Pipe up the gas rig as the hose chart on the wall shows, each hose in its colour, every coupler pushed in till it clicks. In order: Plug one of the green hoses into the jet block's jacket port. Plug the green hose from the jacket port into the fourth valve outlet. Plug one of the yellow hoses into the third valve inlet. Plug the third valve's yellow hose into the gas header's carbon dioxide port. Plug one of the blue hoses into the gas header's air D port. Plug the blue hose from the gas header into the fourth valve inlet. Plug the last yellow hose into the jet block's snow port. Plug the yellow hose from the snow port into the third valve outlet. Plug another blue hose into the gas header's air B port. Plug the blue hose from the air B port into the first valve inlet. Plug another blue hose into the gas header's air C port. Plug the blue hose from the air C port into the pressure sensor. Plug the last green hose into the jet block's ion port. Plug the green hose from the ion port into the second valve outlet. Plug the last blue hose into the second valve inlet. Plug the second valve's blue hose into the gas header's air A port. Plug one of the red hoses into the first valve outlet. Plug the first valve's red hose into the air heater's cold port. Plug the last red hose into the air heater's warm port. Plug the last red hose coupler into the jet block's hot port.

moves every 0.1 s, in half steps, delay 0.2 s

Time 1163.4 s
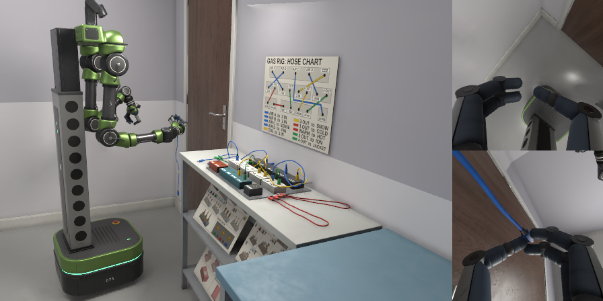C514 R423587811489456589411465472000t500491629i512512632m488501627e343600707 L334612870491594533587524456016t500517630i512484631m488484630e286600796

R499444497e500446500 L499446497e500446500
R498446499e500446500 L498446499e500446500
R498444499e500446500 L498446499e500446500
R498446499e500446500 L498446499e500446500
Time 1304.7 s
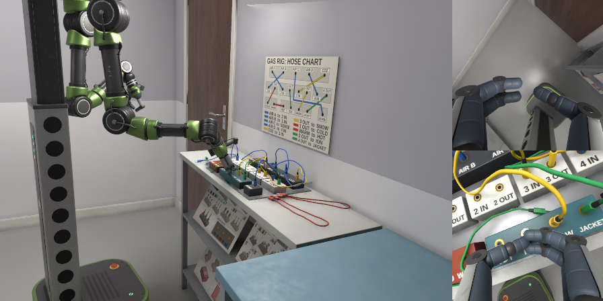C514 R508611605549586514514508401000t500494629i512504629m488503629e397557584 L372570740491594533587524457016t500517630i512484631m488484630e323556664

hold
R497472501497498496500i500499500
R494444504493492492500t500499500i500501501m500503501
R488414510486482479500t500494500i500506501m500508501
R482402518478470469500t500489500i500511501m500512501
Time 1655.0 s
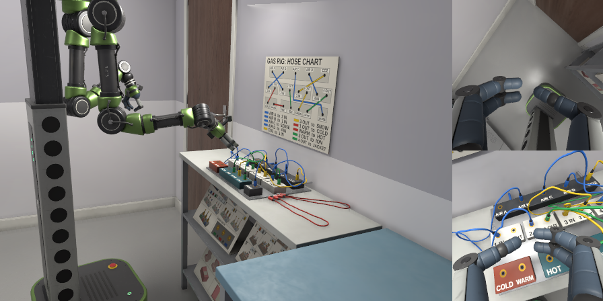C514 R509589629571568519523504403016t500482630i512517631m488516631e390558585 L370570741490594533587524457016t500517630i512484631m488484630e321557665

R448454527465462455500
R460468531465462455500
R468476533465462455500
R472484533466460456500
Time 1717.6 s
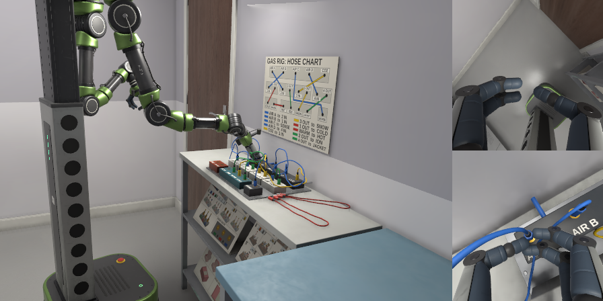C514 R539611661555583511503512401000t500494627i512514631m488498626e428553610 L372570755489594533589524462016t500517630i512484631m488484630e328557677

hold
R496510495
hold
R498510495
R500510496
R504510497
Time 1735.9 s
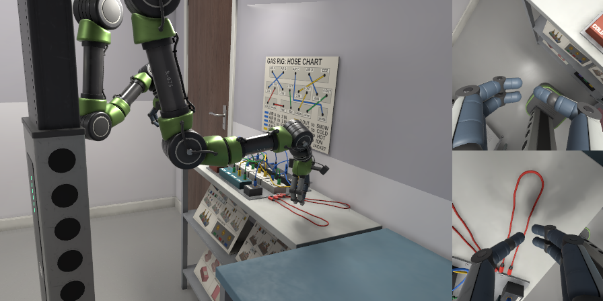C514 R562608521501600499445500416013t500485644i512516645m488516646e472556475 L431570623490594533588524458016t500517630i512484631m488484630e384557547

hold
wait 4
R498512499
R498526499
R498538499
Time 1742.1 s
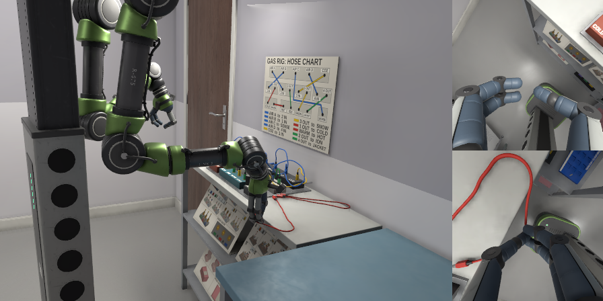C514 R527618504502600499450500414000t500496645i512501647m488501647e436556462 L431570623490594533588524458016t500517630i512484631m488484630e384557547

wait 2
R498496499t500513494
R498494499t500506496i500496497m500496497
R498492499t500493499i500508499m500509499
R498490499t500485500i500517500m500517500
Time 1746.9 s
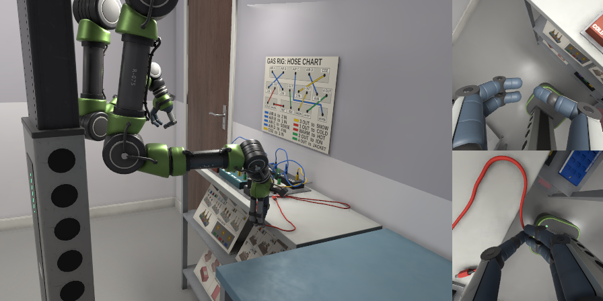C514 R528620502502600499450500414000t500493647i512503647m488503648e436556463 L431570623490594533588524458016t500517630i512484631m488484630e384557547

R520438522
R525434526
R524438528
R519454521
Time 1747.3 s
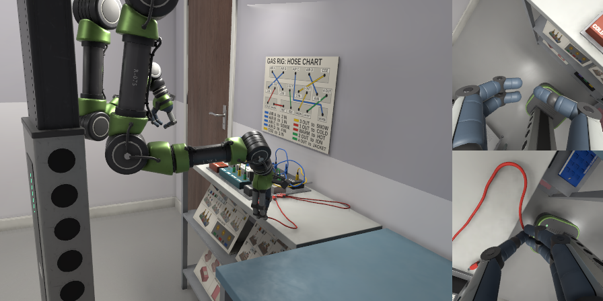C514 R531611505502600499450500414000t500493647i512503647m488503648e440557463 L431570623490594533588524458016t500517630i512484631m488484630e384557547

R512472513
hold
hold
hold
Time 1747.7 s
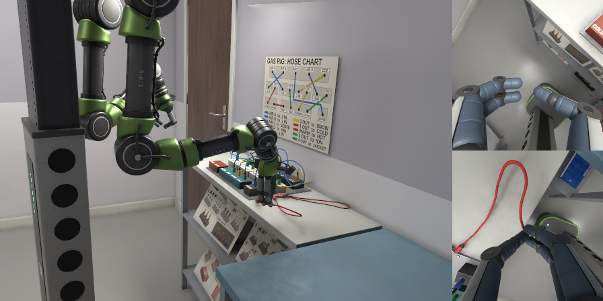C514 R534605508502600499450500414000t500493647i512503647m488503648e443557464 L431570623490594533588524458016t500517630i512484631m488484630e384557547

hold
R490514488
R481530479
R469552468
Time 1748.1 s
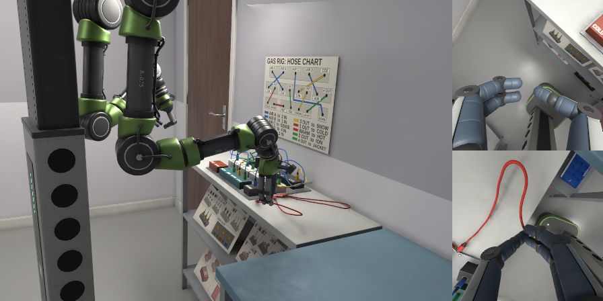C514 R534604508502600499450500414000t500493647i512503647m488503648e444557464 L431570623490594533588524458016t500517630i512484631m488484630e384557547

R462564465
R463562468
R465552476
R477534484
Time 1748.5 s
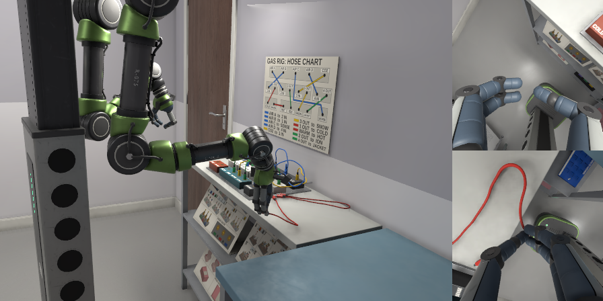C514 R529614503502600499450500414000t500493647i512503647m488503648e437556463 L431570623490594533588524458016t500517630i512484631m488484630e384557547

R487520491
R493508496
hold
hold
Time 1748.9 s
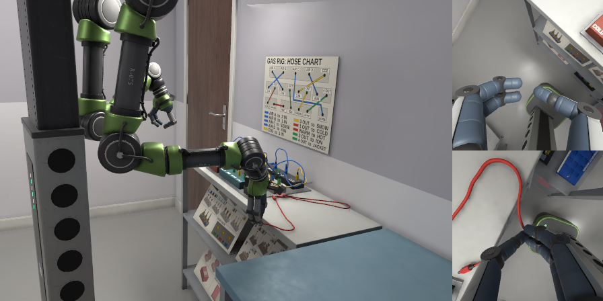C514 R526618501502600499450500414000t500493647i512503647m488503648e434555462 L431570623490594533588524458016t500517630i512484631m488484630e384557547

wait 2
Ri500490495m500487494
Rt500509495i500496497m500495496
Rt500495498i500509499m500508498
Rt500485499i500518500m500518499
Rt500483500i500519500m500519500
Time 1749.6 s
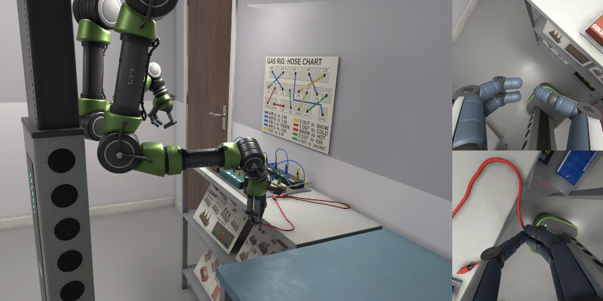C514 R526618501502600499450500414000t500493646i512504647m488504648e434555462 L431570623490594533588524458016t500517630i512484631m488484630e384557547

Rt500486500m500515500
Rt500494500i500506500m500506500
Rt500499500
hold
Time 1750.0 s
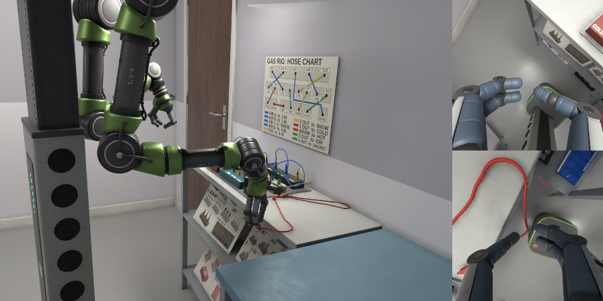C514 R526618501502600499450500414027t500477645i512522647m488522646e434555462 L431570623490594533588524458016t500517630i512484631m488484630e384557547

R498496499
R498494499
R500488500
R501486503
R504486505
R505490507
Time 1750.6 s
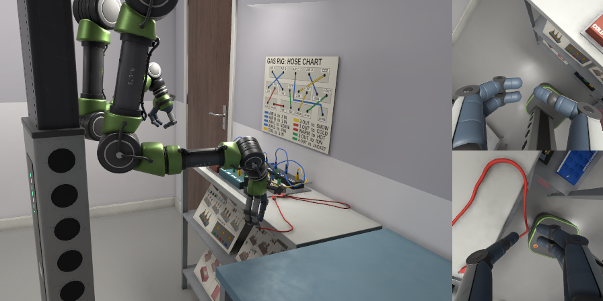C514 R526618501502600499450500414028t500477645i512522647m488522647e434555462 L431570623490594533588524458016t500517630i512484631m488484630e384557547

hold
R501496503
R500498500
hold
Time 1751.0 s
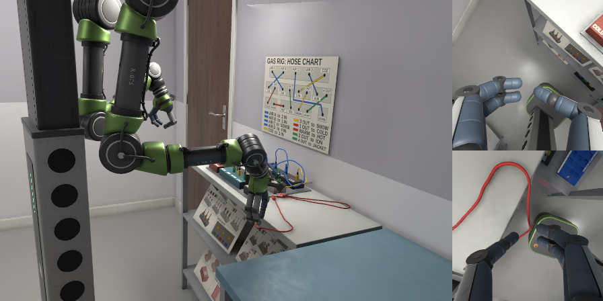C514 R527616502502600499450500414028t500477645i512522647m488522647e435556462 L431570623490594533588524458016t500517630i512484631m488484630e384557547

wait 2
R496518495t500503499i500497499m500498499
R492536494t500514495i500489497m500489497
R490546493t500505499i500496499m500496499
R494540495t500515494i500488496m500488496
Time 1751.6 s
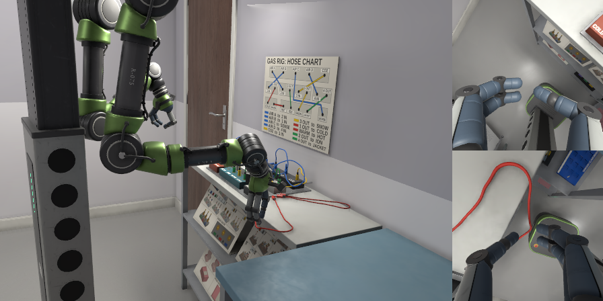C514 R527617502502600499450500413026t500478645i512521646m488521646e435556462 L431570623490594533588524458016t500517630i512484631m488484630e384557547

R496532495t500494503i500503502m500503502
R497524496i500504502
hold
R498508499
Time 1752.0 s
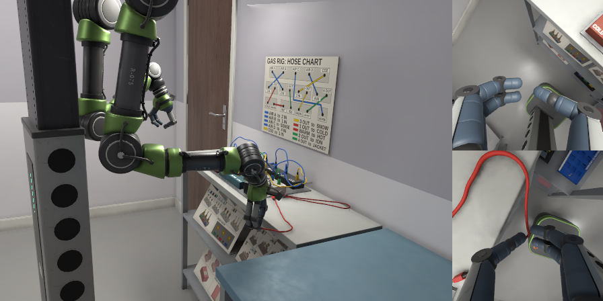C514 R526623501502600499450500414006t500489642i512512644m488513644e434556462 L431570623490594533588524458016t500517630i512484631m488484630e384557547

Rt500499500
hold
hold
Rt500504500i500496500m500496500
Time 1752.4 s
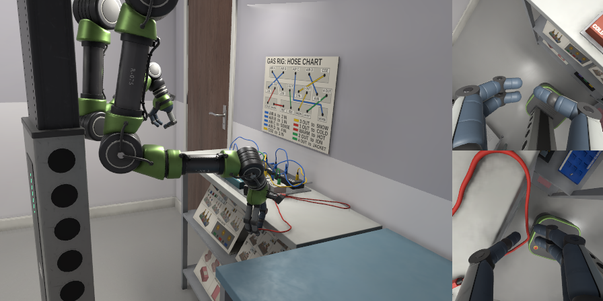C514 R526625501502600499450500414021t500480646i512519647m488518647e434556462 L431570623490594533588524458016t500517630i512484631m488484630e384557547

Rt500505500i500495500m500495500
Ri500495500m500495500
Rt500505500i500495500m500495500
Rt500505500i500495500m500495500
Rt500505500i500495500m500495500
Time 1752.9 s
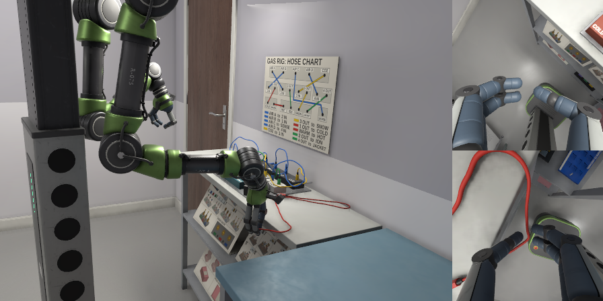C514 R526625501502600499450500414012t500485645i512514647m488514647e434556462 L431570623490594533588524458016t500517630i512484631m488484630e384557547

Rt500505500i500495500m500494500
Rt500505500i500495500m500494500
Rt500505500i500495500m500494500
Rt500505500i500494500m500494500
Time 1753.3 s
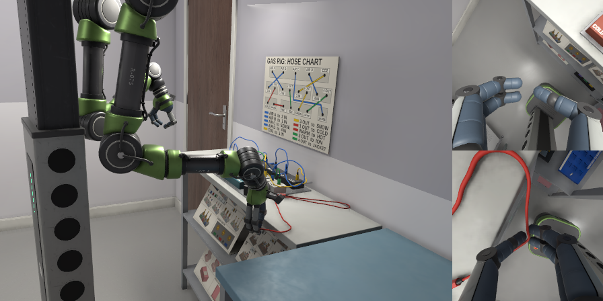C514 R526625501502600499450500414000t500491645i512508647m488507647e434556462 L431570623490594533588524458016t500517630i512484631m488484630e384557547

Rt500505500i500494500m500494500
Ri500497500m500498500
Rt500507497i500495497m500494497
Rt500512494i500490495m500489495
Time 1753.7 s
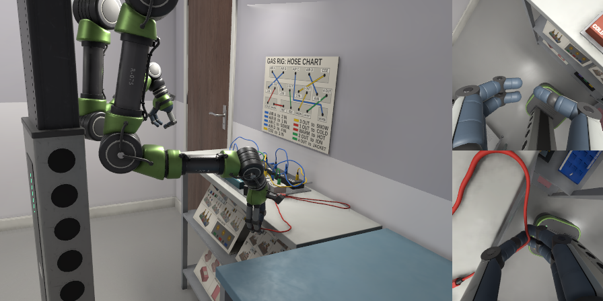C514 R526625501502600499450500414000t500494646i512504648m488503648e434556462 L431570623490594533588524458016t500517630i512484631m488484630e384557547

Rt500515492i500488494m500487494
hold
hold
hold
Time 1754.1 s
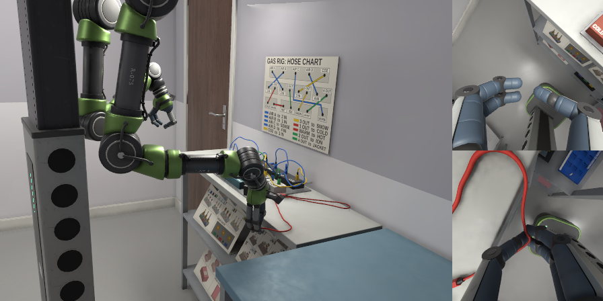C514 R526625501502600499450500414000t500496645i512502647m488502647e434556462 L431570623490594533588524458016t500517630i512484631m488484630e384557547

R499490497
R500482500
R502466501
R506452505
R518436514
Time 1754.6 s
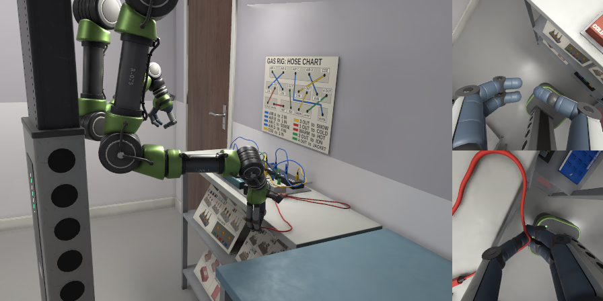C514 R526624501502600499450500414000t500496645i512502647m488502647e434556462 L431570623490594533588524458016t500517630i512484631m488484630e384557547

R527428523
R532430530
R532442530
R521462520
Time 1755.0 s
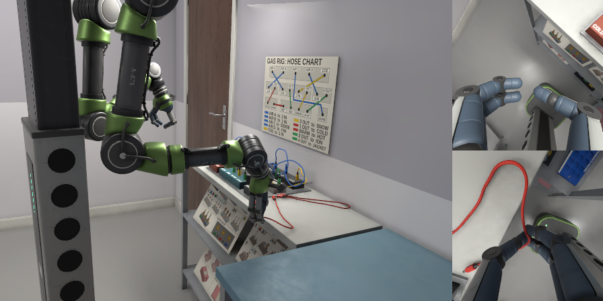C514 R529614504502600499450500414000t500497645i512502646m488502647e438556463 L431570623490594533588524458016t500517630i512484631m488484630e384557547

hold
hold
hold
hold
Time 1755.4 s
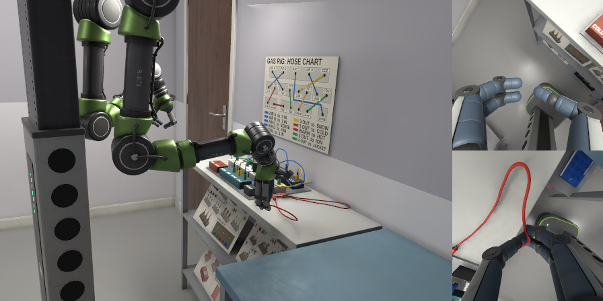C514 R532608507502600499450500414000t500497645i512502646m488502647e441557464 L431570623490594533588524458016t500517630i512484631m488484630e384557547

hold
R504478506498500495500
R508454515496500491500
R513422527492502485500
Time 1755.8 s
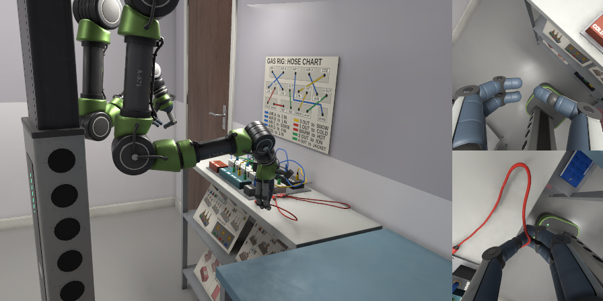C514 R532608507502600499450500414000t500497645i512502646m488502647e441557464 L431570623490594533588524458016t500517630i512484631m488484630e384557547

R515404532488502480500
R516390535487502478500
R518386536487502478500
R518384536487502478500
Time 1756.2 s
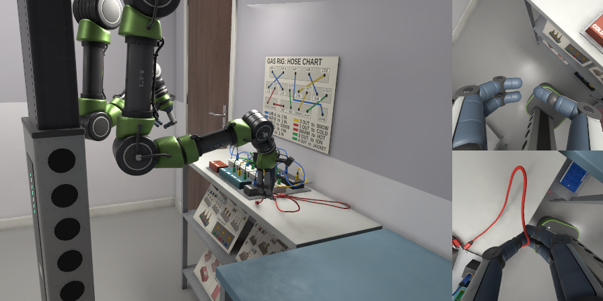C514 R535598510509599495449500414000t500497645i512502646m488502647e443557463 L431570623490594533588524458016t500517630i512484631m488484630e384557547

R517386538485502477500
R515386537486502475500
R515386537486502475500
R513384536486502475500
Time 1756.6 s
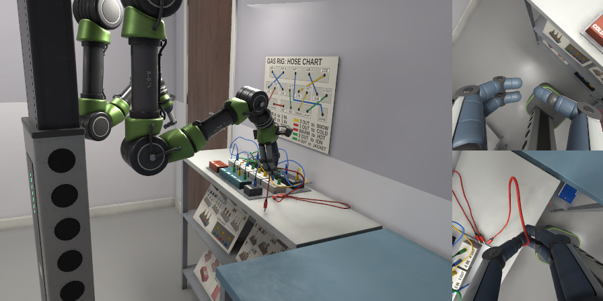C514 R538579516522597487448500414000t500497645i512502646m488502647e450558465 L431570623490594533588524458016t500517630i512484631m488484630e384557547

R513384536483502476500
R511384535483502476500
R510384534484502474500
R508384533484502474500
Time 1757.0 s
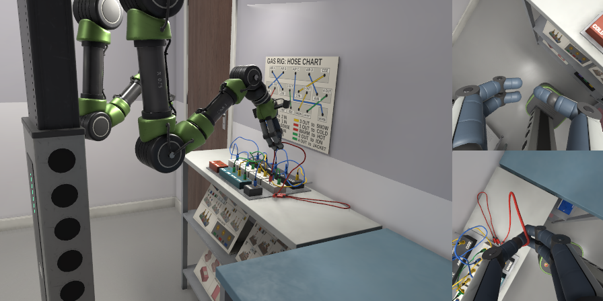C514 R541558523537590477447500415000t500497645i512502646m488502647e461557475 L431570623490594533588524458016t500517630i512484631m488484630e384557547

R506384532484502474500
R505382530484502474500
R504382527484502474500
R503382524483502476500
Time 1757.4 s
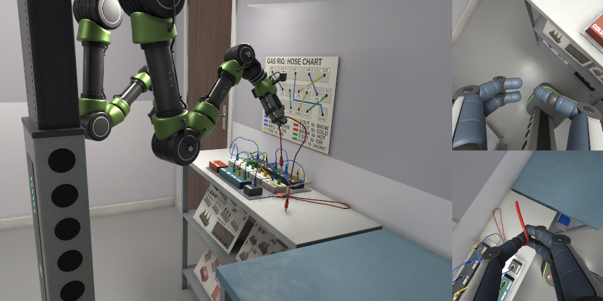C514 R543541528548583470447500415000t500497645i512502646m488502647e467555483 L431570623490594533588524458016t500517630i512484631m488484630e384557547

R502382523483502476500
R503382521485502477500
R502382519485502477500
R501380516485502477500
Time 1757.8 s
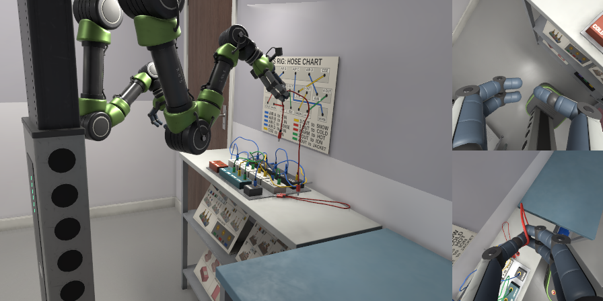C514 R544522532558572462446500416000t500497645i512502646m488502647e473551496 L431570623490594533588524458016t500517630i512484631m488484630e384557547

R499384515485500477500
R500400513486500479500
R500422509489500483500
R500452504
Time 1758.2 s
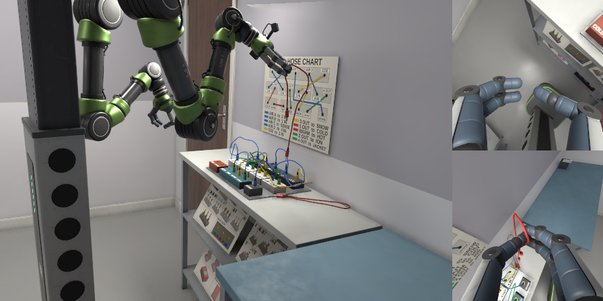C514 R545500536568559456445500416000t500497645i512502646m488502647e478543512 L431570623490594533588524458016t500517630i512484631m488484630e384557547

hold
R499490497
hold
hold
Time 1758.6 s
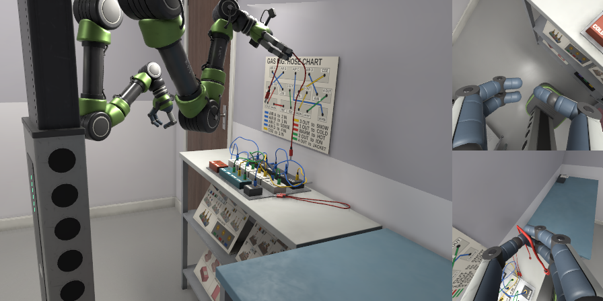C514 R545492537571553454445500416000t500497645i512502646m488502647e479540516 L431570623490594533588524458016t500517630i512484631m488484630e384557547

hold
hold
hold
hold
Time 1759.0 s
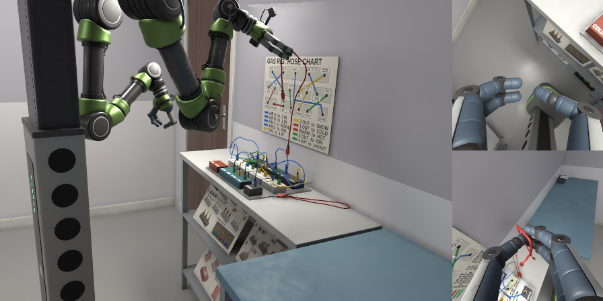C514 R545492537571553453445500416000t500497645i512502646m488502647e479540516 L431570623490594533588524458016t500517630i512484631m488484630e384557547

B500502500
B501508500
B502516500
B502523499
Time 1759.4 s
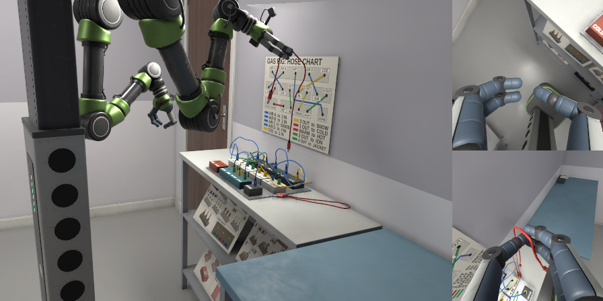C514 R545492537571553454445500416000t500497645i512502646m488502647e479540516 L431570623490594533588524458016t500517630i512484631m488484630e384557547

B503530499
B504537499
B505544499
B505549499
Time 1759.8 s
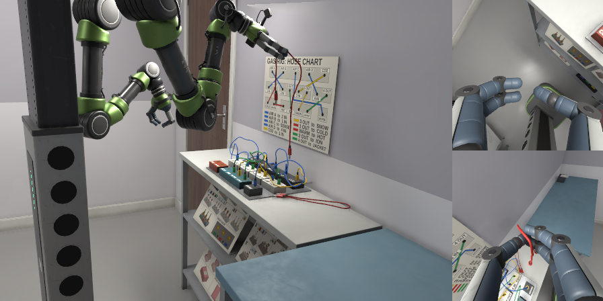C514 R542492544571553453445500416000t500497645i512502646m488502647e475540524 L428570631490594533587524458016t500517630i512484631m488484630e380557555

B505554498
B505558498
B506562498
B507565499
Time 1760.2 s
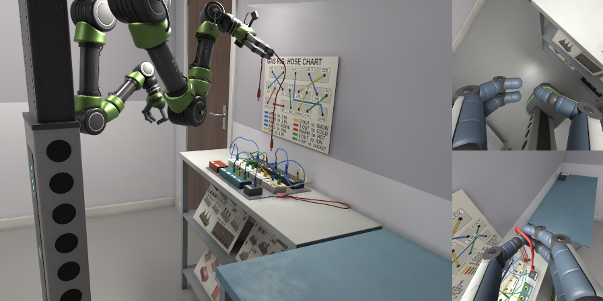C514 R532492561571553453445500417000t500497645i512502646m488502647e465540541 L418570648490594533587524458016t500517630i512484631m488484630e370557573

B507567498
B507569498
B507569498
B507569499
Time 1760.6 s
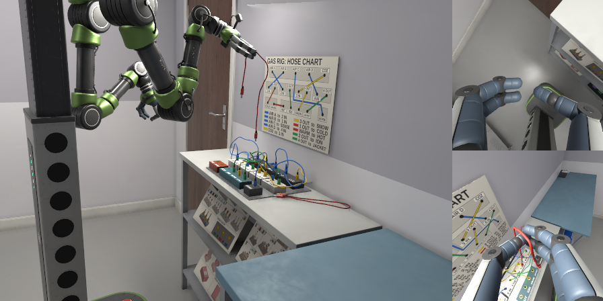C514 R517492588570553453444500417000t500497645i512502646m488502647e449540571 L404570675491594533587524457016t500517630i512484631m488484630e355557603

B507567498
B507565498
B506562498
B505558499
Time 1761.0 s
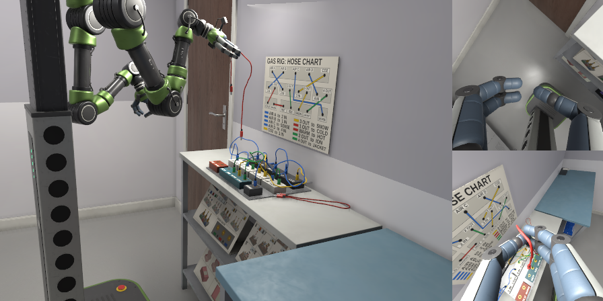C514 R506492610570553452444500417000t500497645i512502646m488502647e439540590 L393570698491594533587524457016t500517630i512484631m488484630e345557622

B505554499
B505549499
B505543499
B504537499
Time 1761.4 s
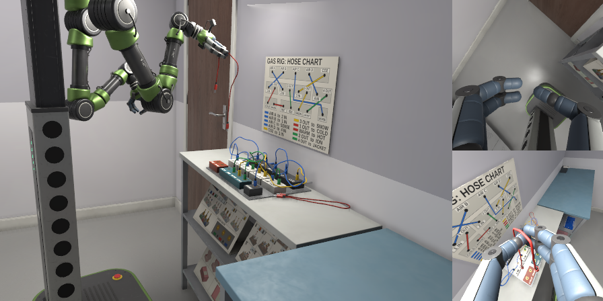C514 R493492633570553452444500417000t500497645i512502646m488502647e425540615 L381570722491594533587524456016t500517630i512484631m488484630e331557648

B503530499
B502523499
B502516499
B501508500
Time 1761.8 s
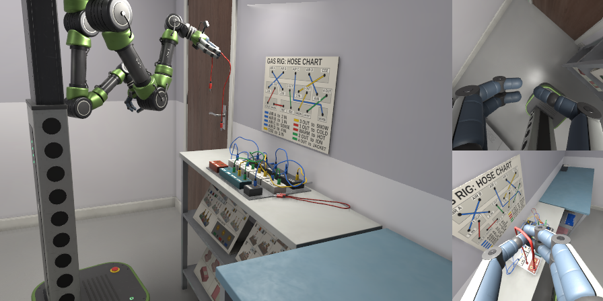C514 R487492645570553452443500418000t500497645i512502646m488502647e420540625 L375570734491594533587524456016t500517630i512484631m488484630e326557658

hold
hold
hold
hold
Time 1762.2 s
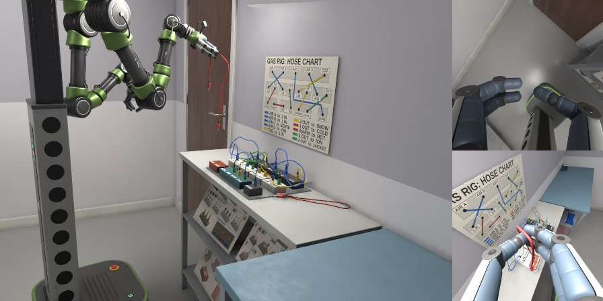C514 R485492649570553452443500418000t500497645i512502646m488502647e418540629 L373570737491594533587524456016t500517630i512484631m488484630e324557662

hold
hold
hold
hold
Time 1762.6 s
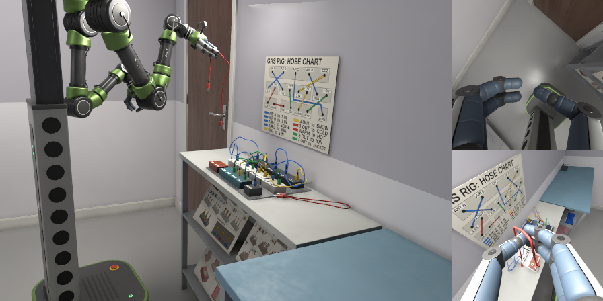C514 R485492648570553452443500418000t500497645i512502646m488502647e418540629 L373570737491594533587524456016t500517630i512484631m488484630e324557662

hold
hold
hold
R495502518501496503500
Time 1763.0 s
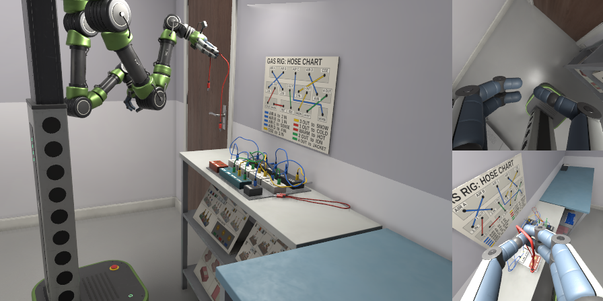C514 R485492648570553452443500418000t500497645i512502646m488502647e418540629 L373570737491594533587524456016t500517630i512484631m488484630e324557662

R492506538504492505500
R488510563505486507500
R486514580508484511500
R487516592509480513500
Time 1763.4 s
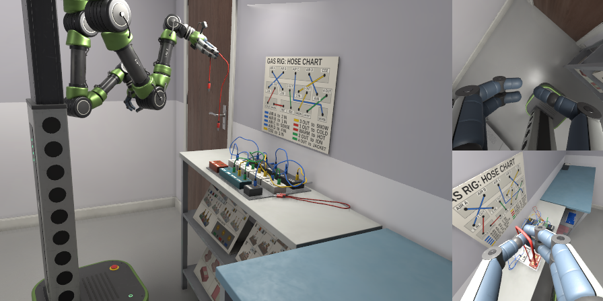C514 R485492650570554453445499417000t500497645i512502646m488502647e418540630 L373570737491594533587524456016t500517630i512484631m488484630e324557662

R489518596508480515500
R492522595508480515500
R495526594508480515500
R497528593510480516500
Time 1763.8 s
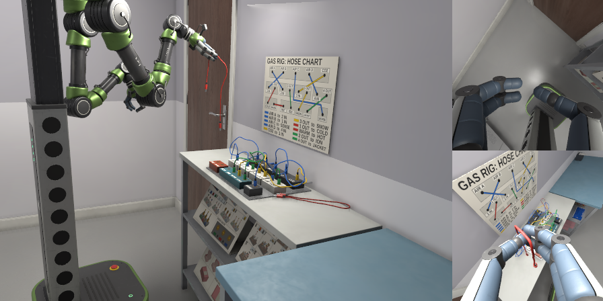C514 R483495665570560462453500412000t500497645i512502646m488502647e417537634 L373570737491594533587524456016t500517630i512484631m488484630e324557662

R500530592509480518500
R505532592510480521500
R507534591510482521500
R513536590508482520500
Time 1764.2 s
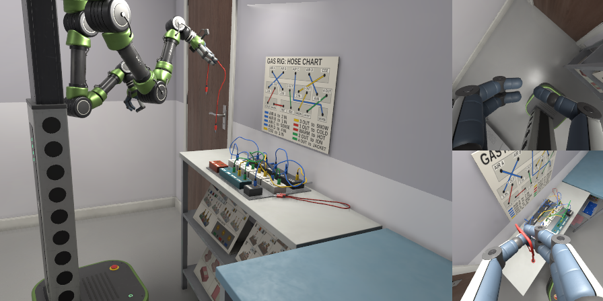C514 R483500681568568472463499407000t500497645i512502646m488502647e418534638 L373570737491594533587524456016t500517630i512484631m488484630e324557662

R514538588508482520500
R519542586507482522500
R519544582507482522500
R519538568506486519500
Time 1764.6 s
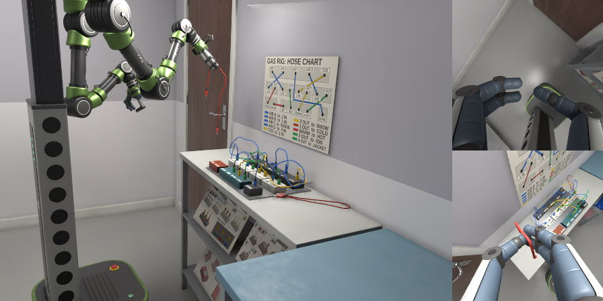C514 R484506697562576482472499404000t500497645i512502646m488502647e421530641 L373570737491594533587524456016t500517630i512484631m488484630e324557662

R516530553505488516500
R511518531
hold
hold
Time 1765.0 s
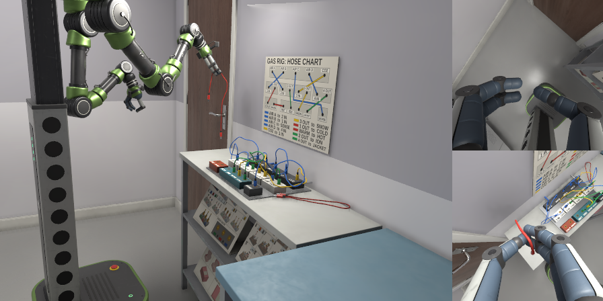C514 R487513710554583489480499402000t500497645i512502646m488502647e424526644 L373570737491594533587524456016t500517630i512484631m488484630e324557662

hold
hold
R499498497502500501500
hold
